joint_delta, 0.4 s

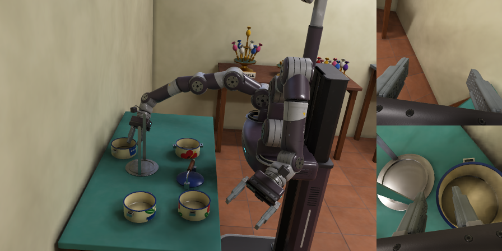R joints 9 64 28 30 -129 -61 -108, 650 -129 75, 22 65 -72, 95 -32 0, 42. L joints 88 -8 47 120 -52 -53 -141, 213 568 252, 65 65 -40, 76 -55 34, 94. Torso joints 642. Base. Camera 366 1375 877, 2 -91 -42, -100 -4 5

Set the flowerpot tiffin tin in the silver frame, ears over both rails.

R487563479469512521497500 L501500500500499499500500 B500500500
